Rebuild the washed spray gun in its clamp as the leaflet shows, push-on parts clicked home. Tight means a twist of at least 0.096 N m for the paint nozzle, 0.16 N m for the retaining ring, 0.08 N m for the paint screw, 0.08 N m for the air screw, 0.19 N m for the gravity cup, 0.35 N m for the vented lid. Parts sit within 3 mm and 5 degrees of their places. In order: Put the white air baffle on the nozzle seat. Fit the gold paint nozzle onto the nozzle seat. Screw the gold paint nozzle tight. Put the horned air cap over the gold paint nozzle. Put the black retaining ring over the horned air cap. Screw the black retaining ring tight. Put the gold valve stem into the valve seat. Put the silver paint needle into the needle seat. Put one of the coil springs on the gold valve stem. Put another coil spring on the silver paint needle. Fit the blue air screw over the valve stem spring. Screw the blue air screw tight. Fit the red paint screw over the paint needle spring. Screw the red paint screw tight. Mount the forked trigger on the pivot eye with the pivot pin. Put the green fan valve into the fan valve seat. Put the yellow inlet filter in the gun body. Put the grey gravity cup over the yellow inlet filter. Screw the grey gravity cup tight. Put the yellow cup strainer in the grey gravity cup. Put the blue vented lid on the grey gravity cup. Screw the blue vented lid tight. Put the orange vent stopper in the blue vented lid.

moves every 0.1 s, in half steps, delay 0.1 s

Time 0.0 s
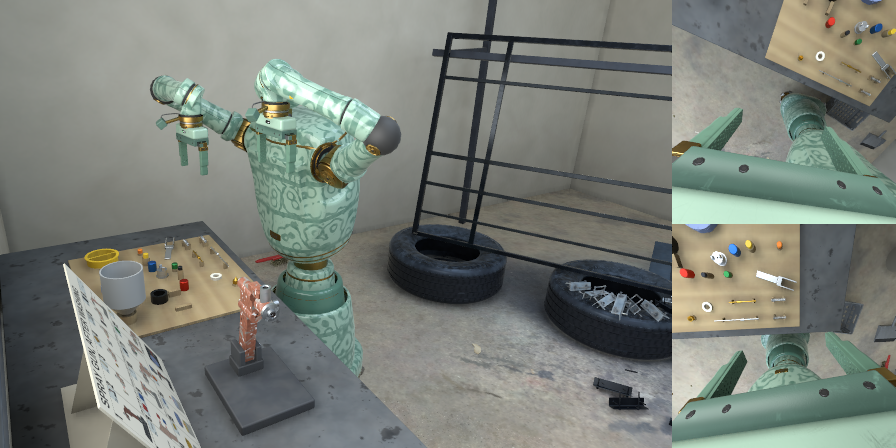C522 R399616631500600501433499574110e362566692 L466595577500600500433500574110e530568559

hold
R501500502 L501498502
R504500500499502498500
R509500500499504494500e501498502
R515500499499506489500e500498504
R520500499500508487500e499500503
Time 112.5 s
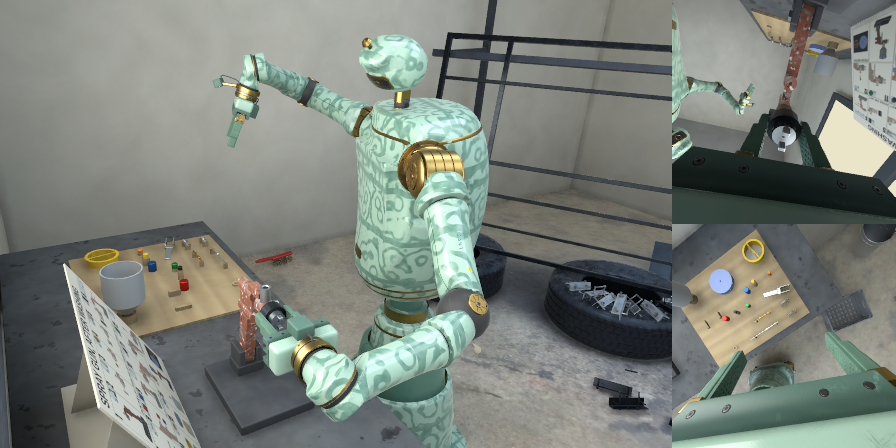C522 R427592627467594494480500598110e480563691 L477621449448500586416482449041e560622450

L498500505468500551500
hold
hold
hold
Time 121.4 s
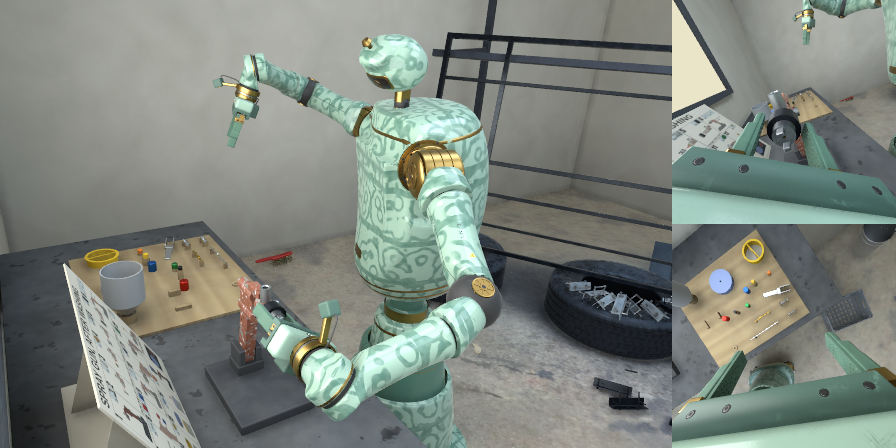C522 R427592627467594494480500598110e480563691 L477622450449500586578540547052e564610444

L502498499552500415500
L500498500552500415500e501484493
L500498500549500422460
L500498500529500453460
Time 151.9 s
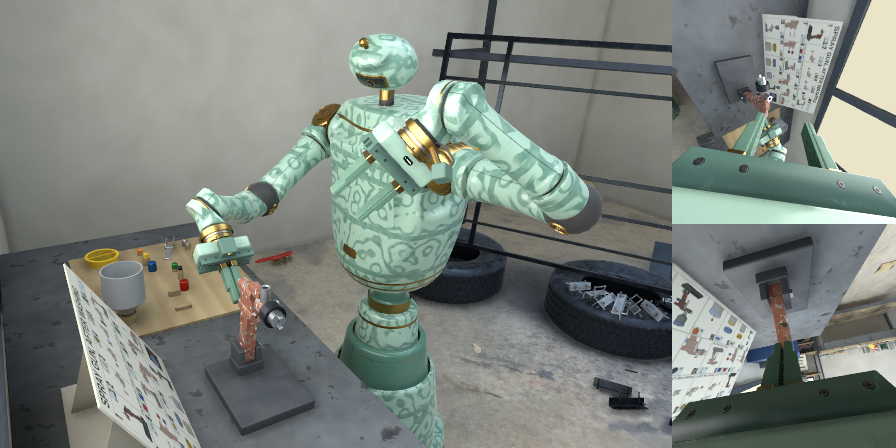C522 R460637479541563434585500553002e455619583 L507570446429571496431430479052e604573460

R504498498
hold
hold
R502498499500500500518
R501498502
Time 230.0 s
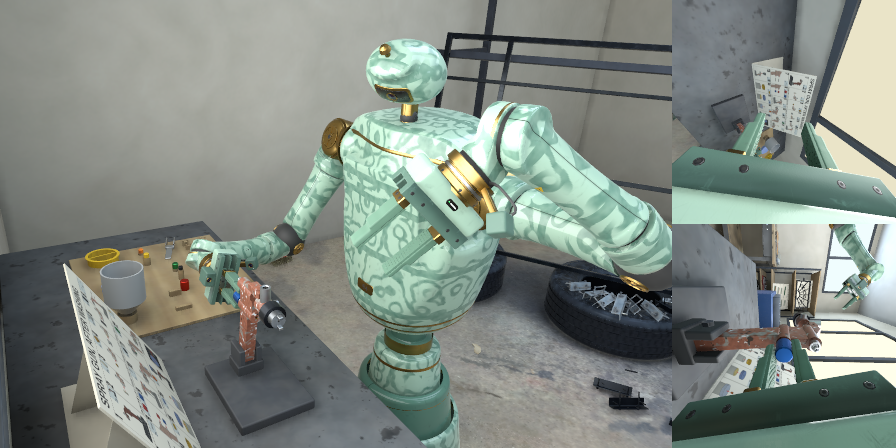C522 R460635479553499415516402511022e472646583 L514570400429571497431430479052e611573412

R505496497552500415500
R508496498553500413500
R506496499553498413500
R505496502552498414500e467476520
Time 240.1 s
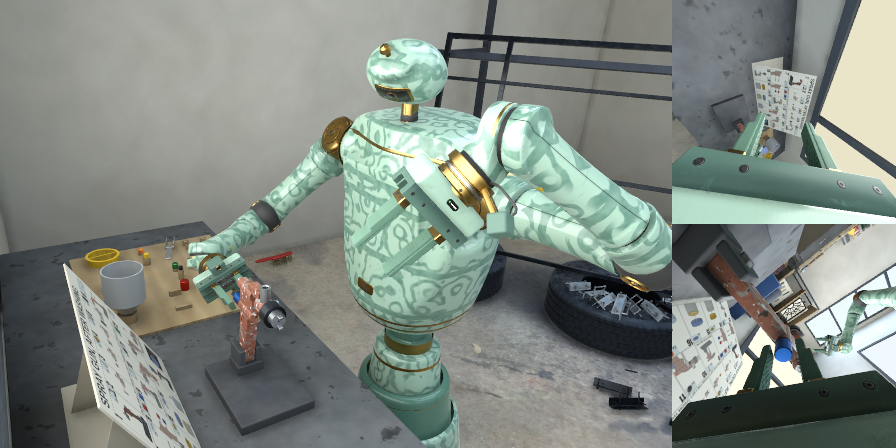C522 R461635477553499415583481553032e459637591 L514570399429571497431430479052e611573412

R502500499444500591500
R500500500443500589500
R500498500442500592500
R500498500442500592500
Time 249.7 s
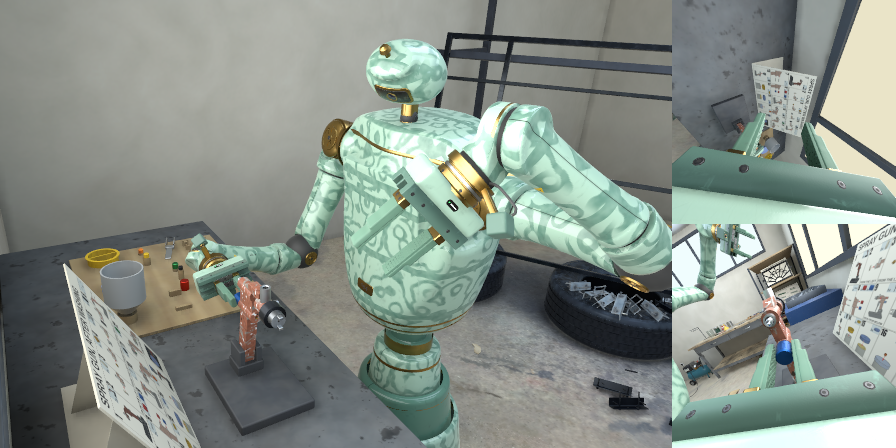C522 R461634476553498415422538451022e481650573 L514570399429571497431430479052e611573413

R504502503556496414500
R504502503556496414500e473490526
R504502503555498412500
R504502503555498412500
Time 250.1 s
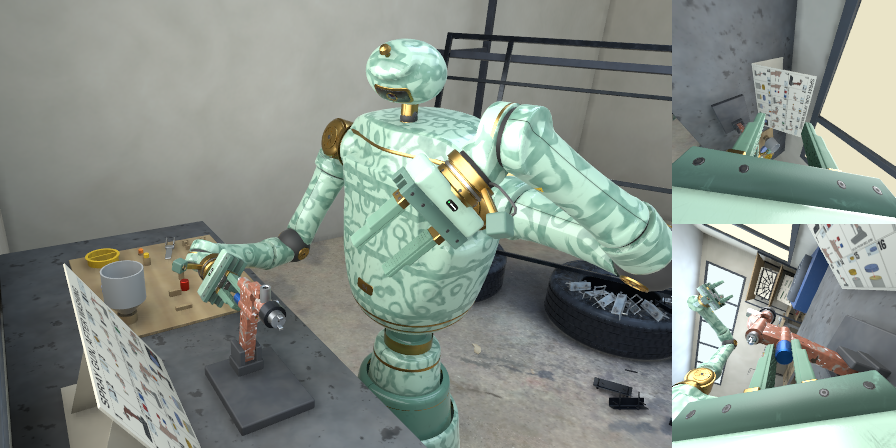C522 R460634476553499415467592479022e476648579 L514570399429571497431430479052e611573412

R504500503553498413500
R504500503553498413500
R504500503553498413500e475486520
R504498503553498413500
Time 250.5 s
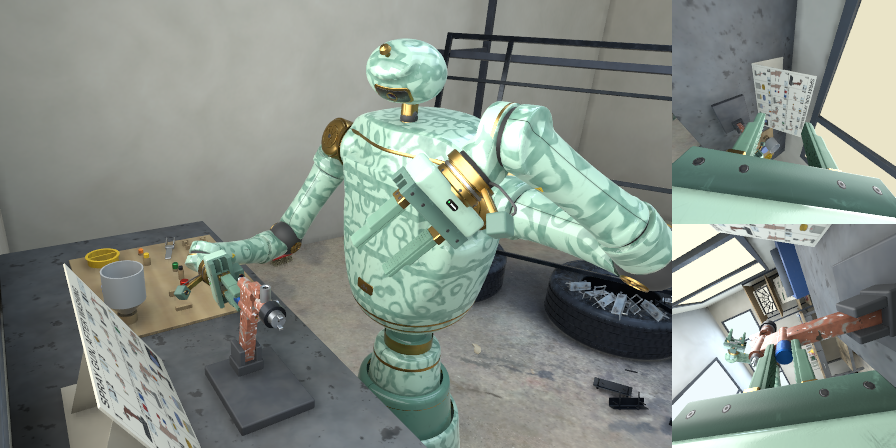C522 R461635476553500415531593519022e469645584 L514570399429571497431430479052e611573413

R504498503554498410500
R504498503554498410500
R501498502555500412500
R501500502555500412500
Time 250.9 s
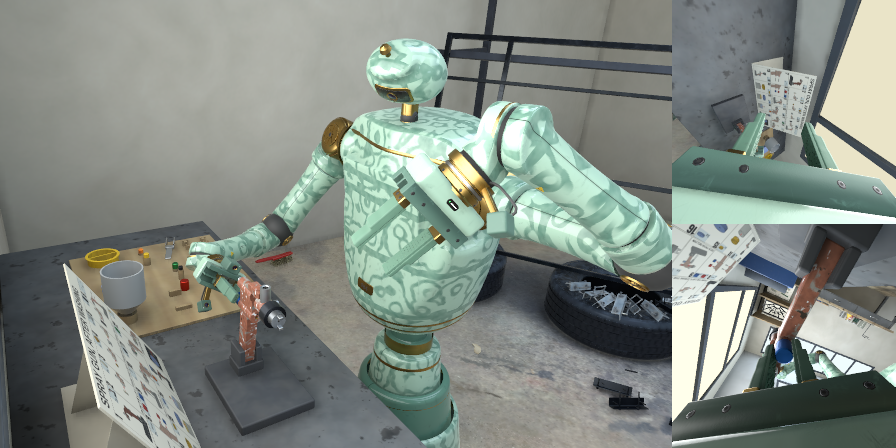C522 R461635476554499416577541549022e463640588 L514570400429571497431430479052e611573413

R501500502553500413500
R501500502555500412500
R501498502556500414500
R501498502556500414500
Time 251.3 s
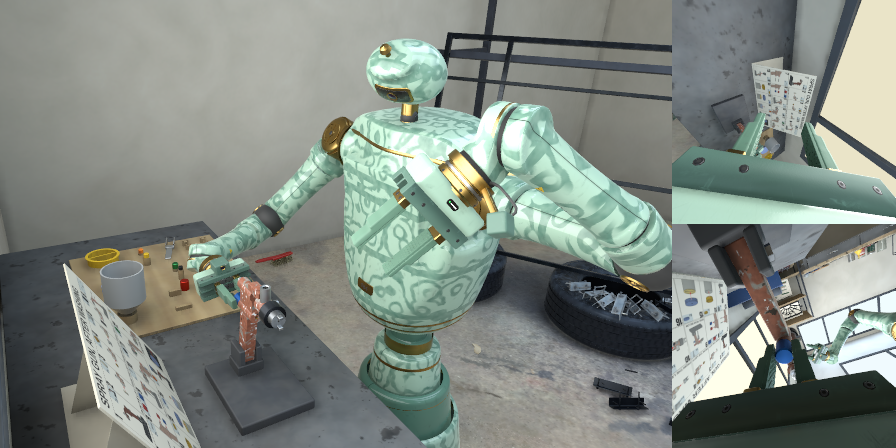C522 R462635476554499416579465551023e456635591 L514570399429571497431430479052e611573412

R501498502552500418500
R501498502531500452500
R501498502511500483500
hold
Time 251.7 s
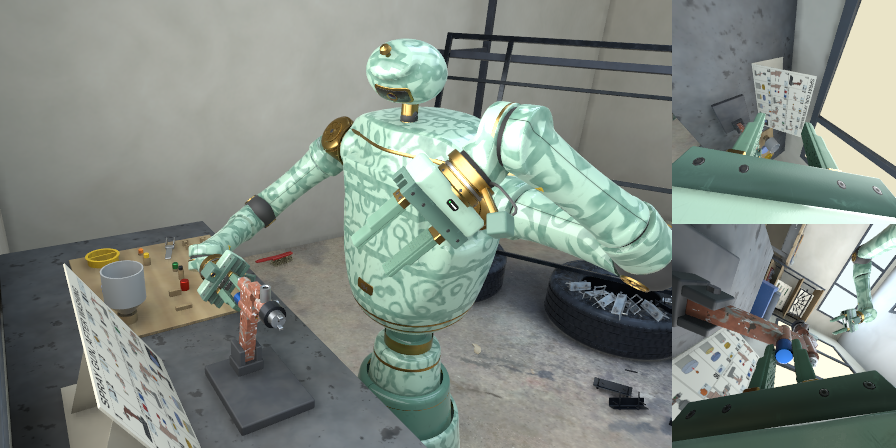C522 R462635476553499415552421533022e453631592 L514570399429571497431430479052e611573412

hold
R501498502500500500510
R501498502495500507500
R501500502475500538500
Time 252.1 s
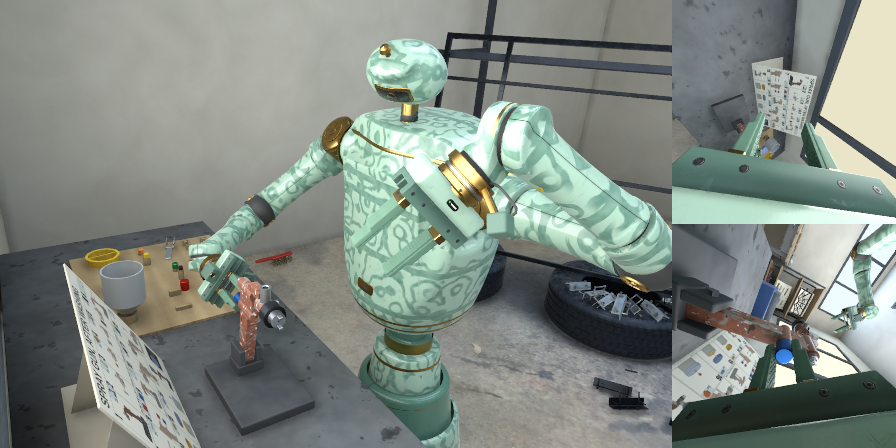C522 R462635477553499415552422534032e453631593 L514570399429571497431430479052e611573413

R500502500456500571500
R500502500447500587500
R500500500443500589500
R500500500443500589500
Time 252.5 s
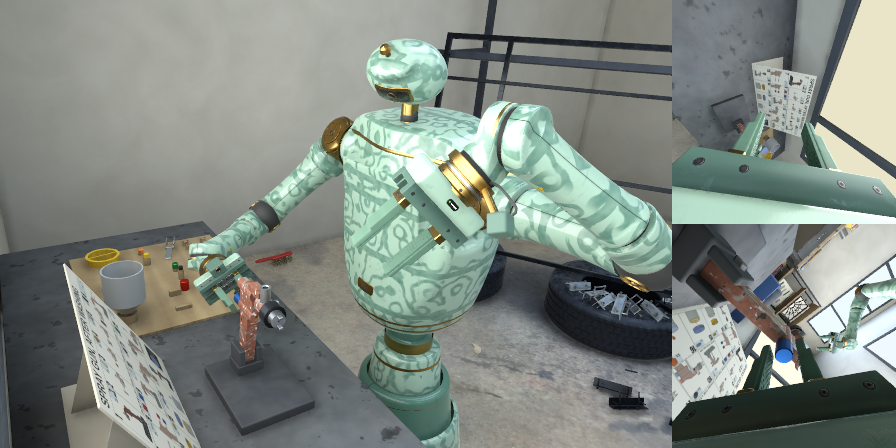C522 R461635477553499415581474552032e459637590 L514570399429571497431430479052e611573413

R500498500443500589500
R500498500443500589500
R500500500444502591500e536526479
R500500500444502591500
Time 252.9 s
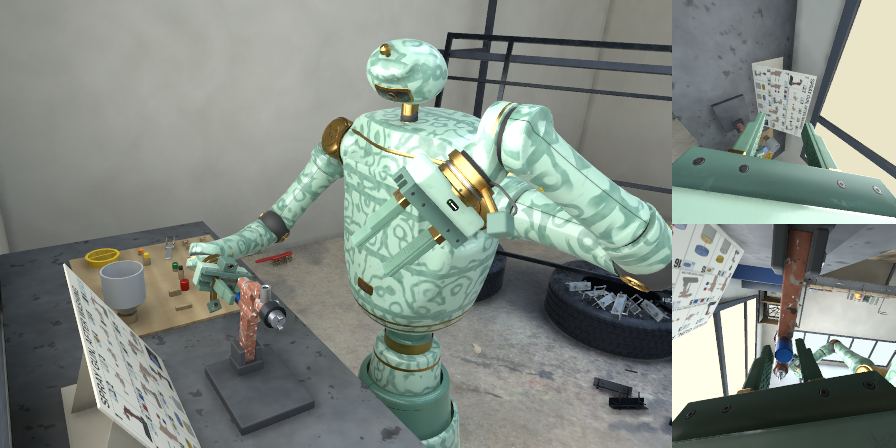C522 R461635477554499416573552545032e466643586 L514570399429571497431430479052e611573413

R502498499444500591500
R502498499444500591500
R500498500448500585468
R500498500466500552500
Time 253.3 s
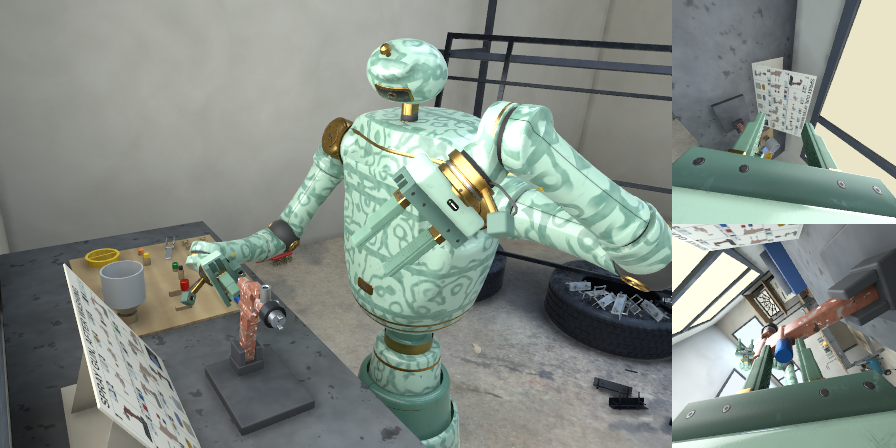C522 R461635476553499415518598511032e472646582 L514570399429571497431430479052e611573413

R500498500492500511500
R502500499520500469500
R502500499539500436500e484492513
R501500502547500423500
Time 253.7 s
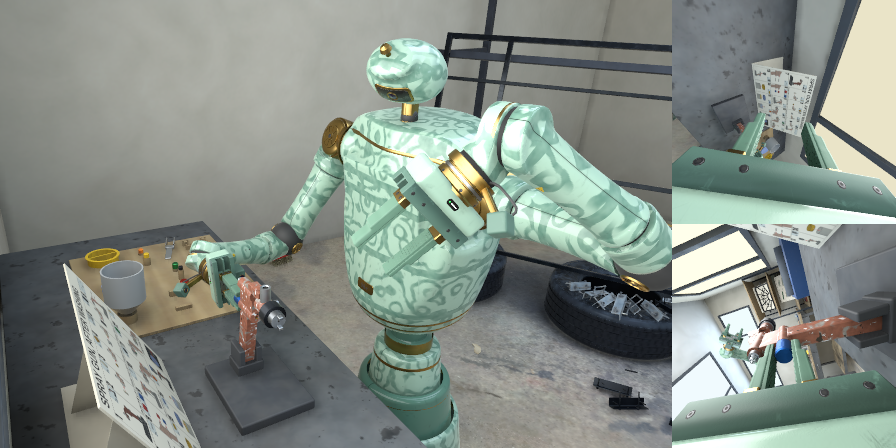C522 R461635476553499415520597512023e471646583 L514570400429571497431430479052e611573413

R501500502550500419500
R500500500548500420500
R500500500548500420500
R501500502550500419500
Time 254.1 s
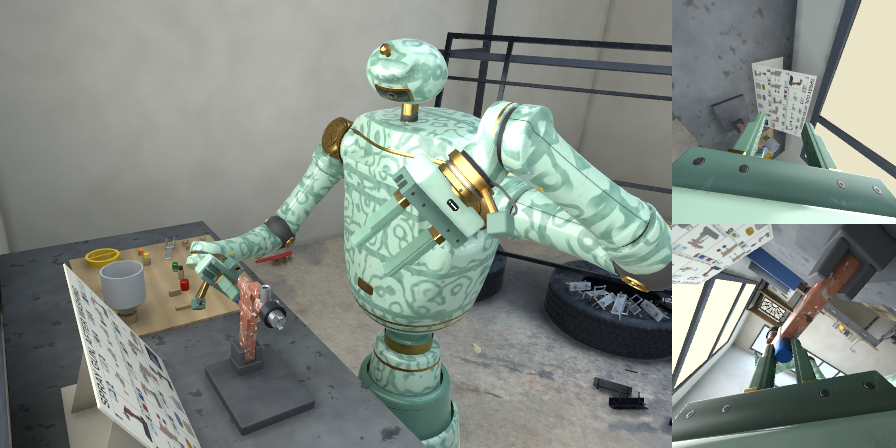C522 R461635476553500415568559543023e465642587 L514570400429571497431430479052e611573413

R501498502548500420500
R501498502548500420500
R501498502551500421500e480482513
R501500502551500421500
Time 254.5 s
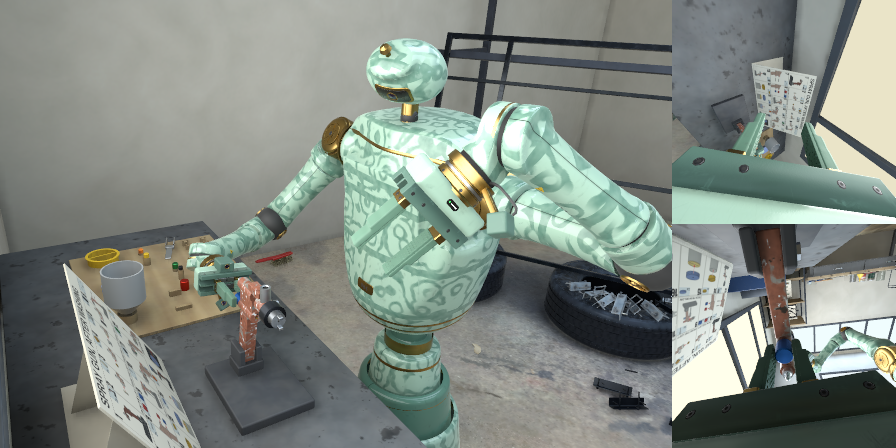C522 R461635476554499416584491553022e459637590 L514570399429571497431430479052e611573413

R501498502545500426500
R501498502527500454500
R501500502509500484500
hold
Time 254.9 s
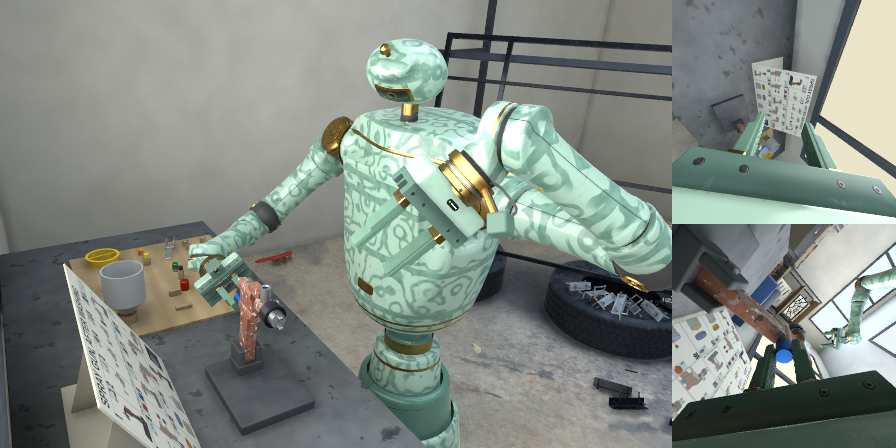C522 R462635476553499416570445545022e456635591 L514570399429571497431430479052e611573413

R501498502501500502500
hold
hold
hold
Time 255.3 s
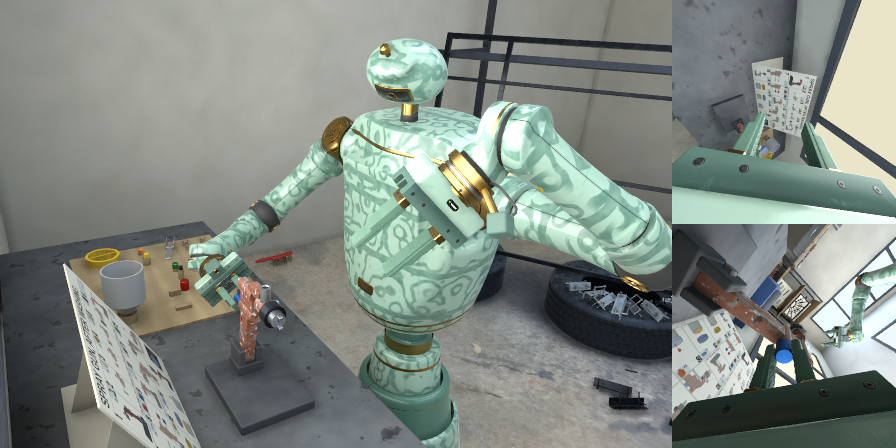C522 R462635476554499416570444545022e456634591 L514570399429571497431430479052e611573413

hold
R501498502509500486500
R501498502515500474500
R501500502512500480500
hold
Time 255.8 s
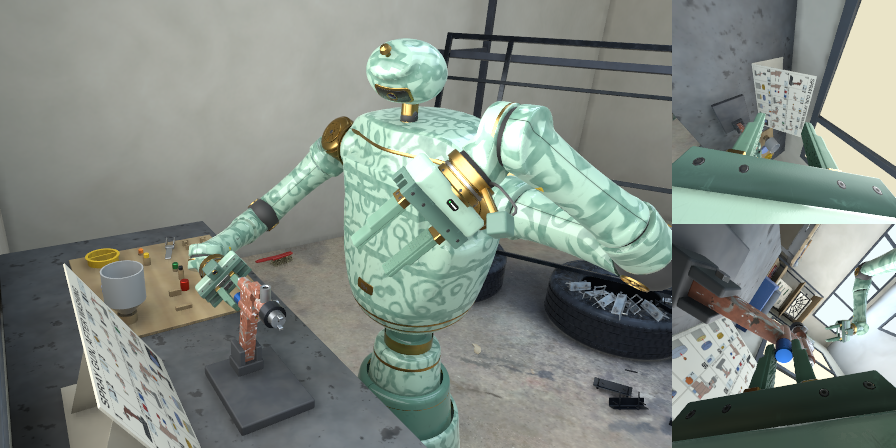C522 R461635476553499415563434541022e455633592 L514570399429571497431430479052e611573413

hold
R501500502503500496510
hold
R503500501
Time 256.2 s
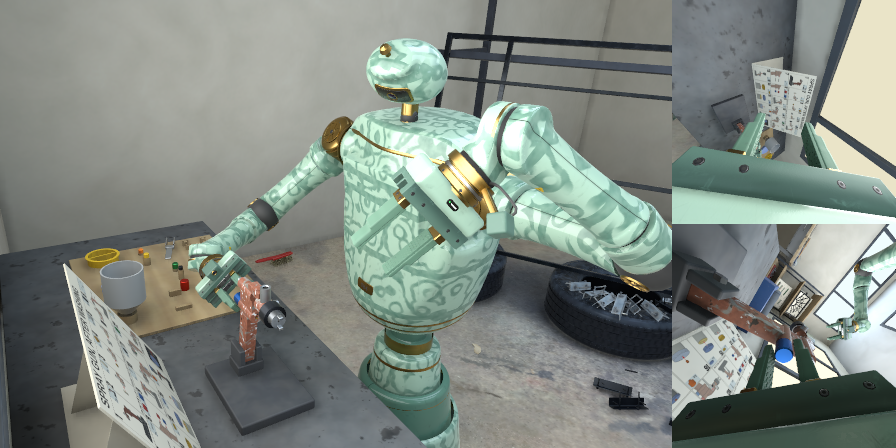C522 R462635476553499415562432540032e455633592 L514570399429571497431430479052e611573413

hold
R499500503499500503500
R496500509491500514500
R489500517485500524500
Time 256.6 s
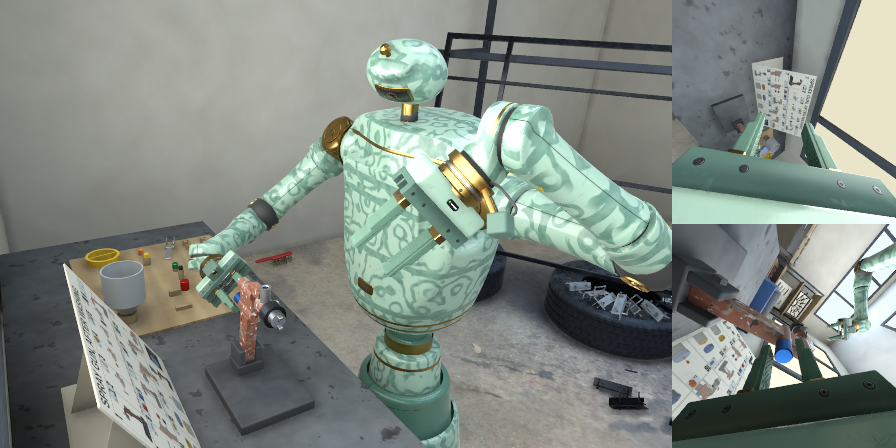C522 R461635477553499415565436542032e455634592 L514570399429571497431430479052e611573413

R483500527482500530500
R481500533482500530500
R489500522489500517500
hold
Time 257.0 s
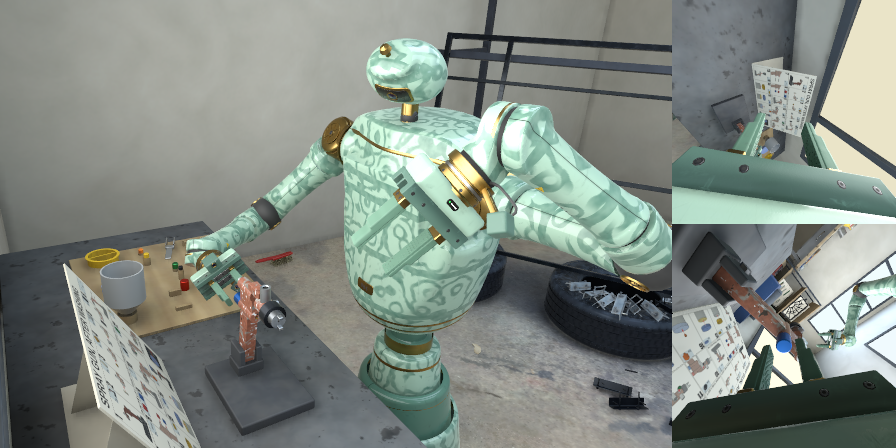C522 R458635483553499415575455548032e457634596 L514570400429571497431430479052e611573413

R498498501
hold
hold
hold
R503506532513500511518
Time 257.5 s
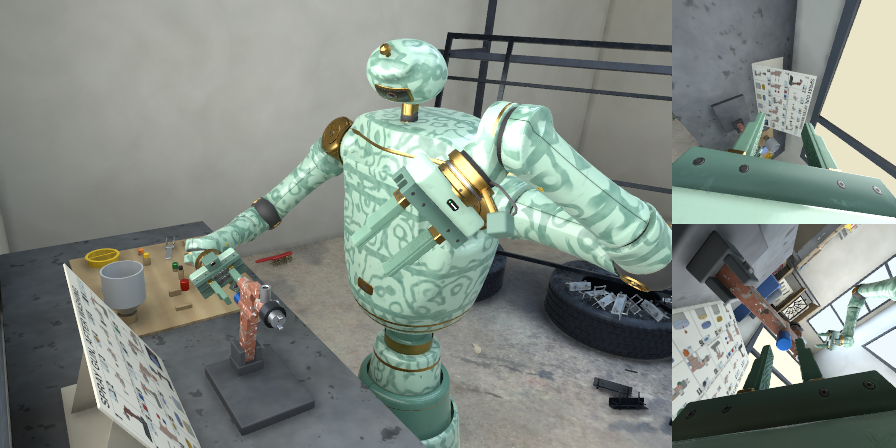C522 R458635483553499415575455548032e457634596 L514570399429571497431430479052e611573413

R503512566525500521500
R498512585528500523500
R494512587528498523500
R488512588529498525500
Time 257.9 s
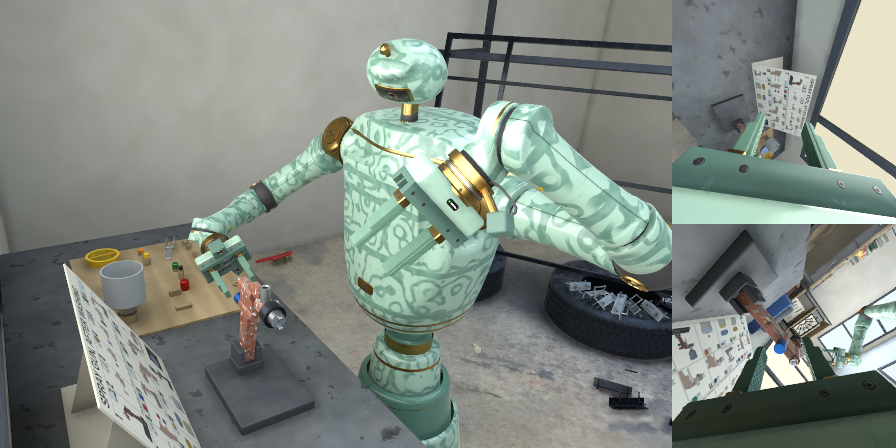C522 R457638499551525418583460539050e452622613 L514570400429571497431430479052e611573413

R483512588531498524500
R477512589531496524500
R471514586530496523500
R465514584530496523500
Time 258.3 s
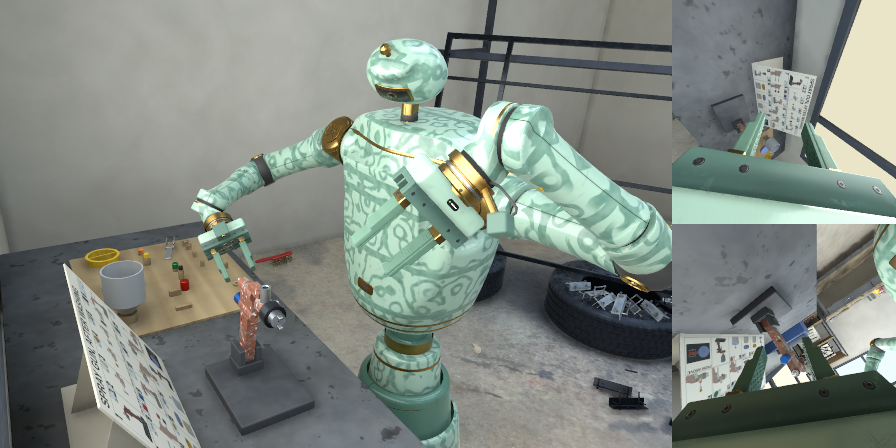C522 R452641518545551427589467532050e451607627 L514570400429571497431430479052e611573413

R460514582530496523500
R455516581531496524500
R451518578531496524500
R445520575530496523500
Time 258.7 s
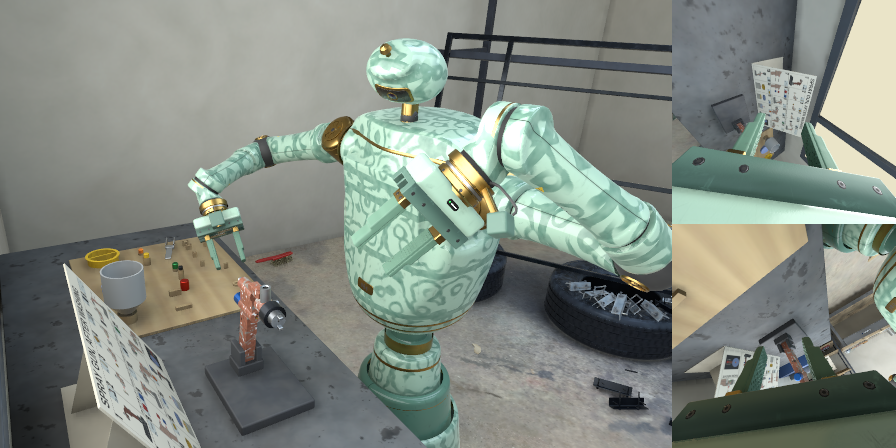C522 R442645536536573442593477528050e452597634 L514570400429571497431430479052e611573413

R439522569532496522500
R432528563533496523500
R431532557532496522500
R428536547532496522500
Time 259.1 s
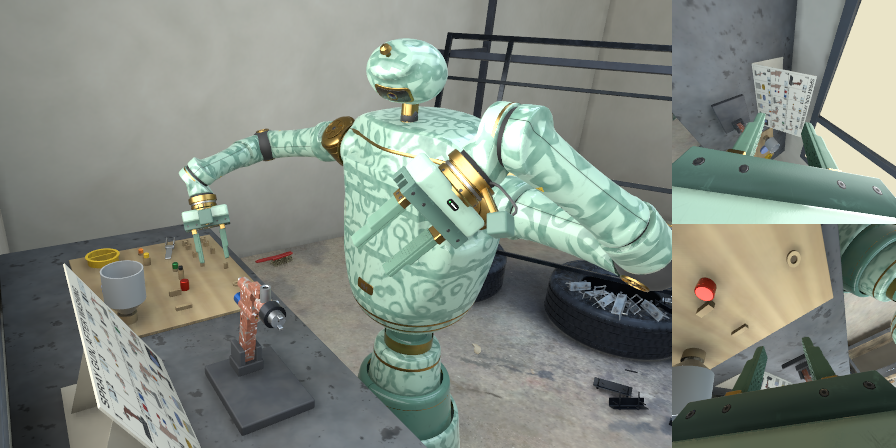C522 R428651550524589462595486527050e451595633 L514570399429571497431430479052e611573413

R425538538533496523500
R428540527533496523500
R437540518532496522500
R451532510532496522500
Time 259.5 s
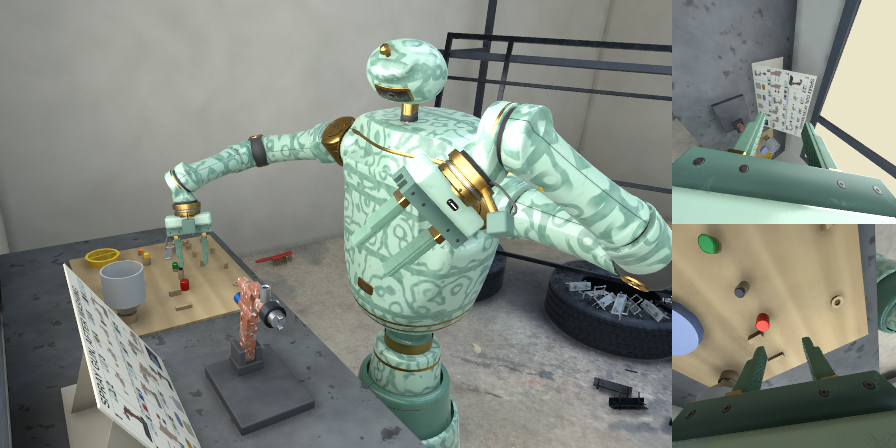C522 R413659556510598485596495528050e447599626 L514570399429571497431430479052e611573413

R465522507532496522500
R481512503521496514500
hold
hold
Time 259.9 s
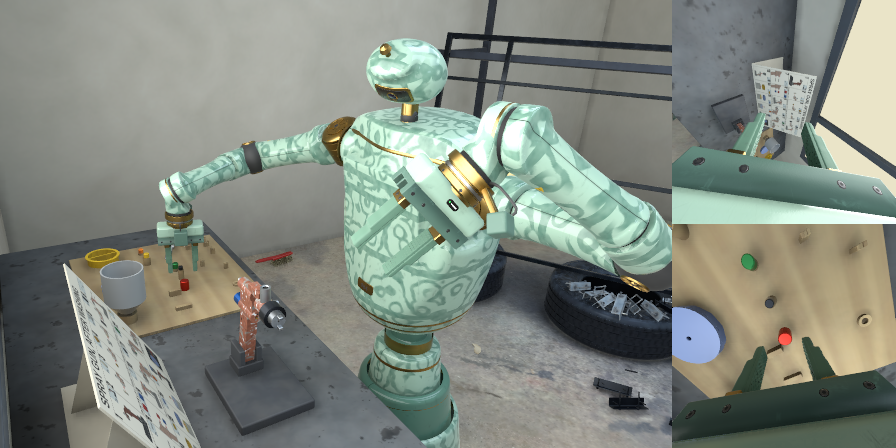C522 R408663557500600500595500530050e444601620 L514570399429571497431430479052e611573413

hold
R503526501500500500488
R503550501
R503546501
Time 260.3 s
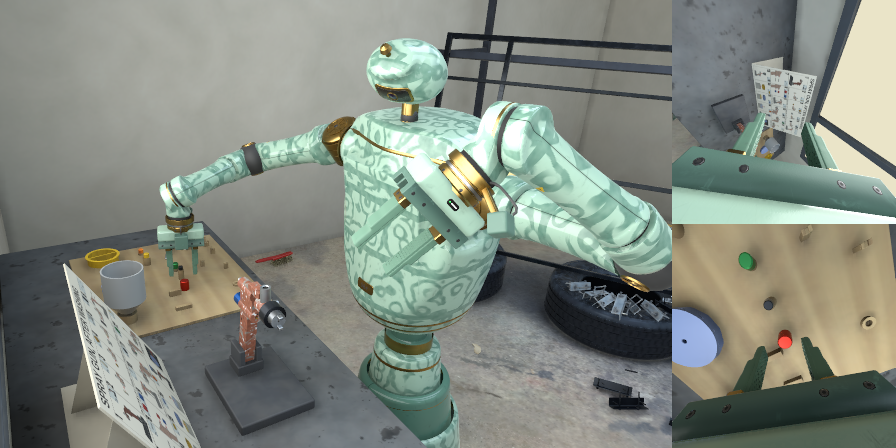C522 R408668557500600500595500530038e445603619 L514570399429571497431430479052e611573413

R502532499
R500520500
R500514500
hold
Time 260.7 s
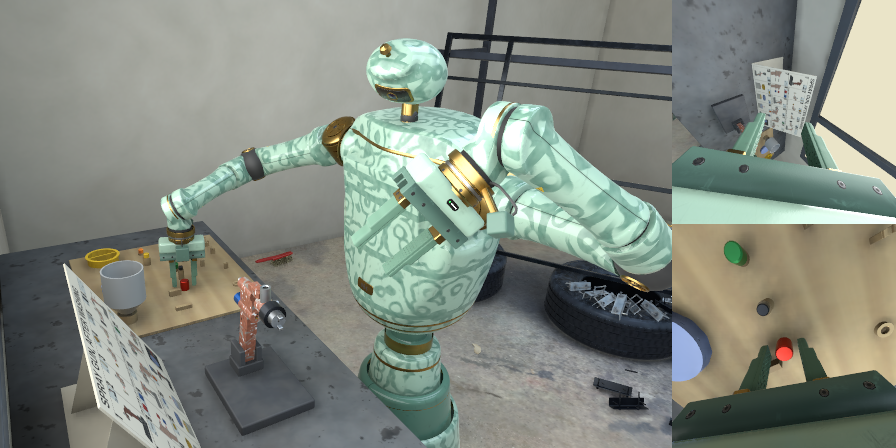C522 R408674557500600500595500530038e445605618 L514570399429571497431430479052e611573413

hold
R501500502500500500462
hold
hold
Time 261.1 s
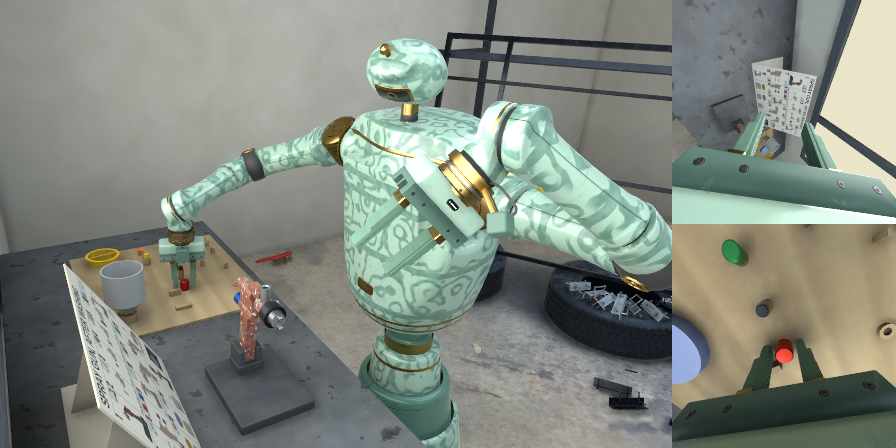C522 R409674557500600500595500530022e445605619 L514570399429571497431430479052e611573413

hold
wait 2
R502490499
R502482499
R500472500
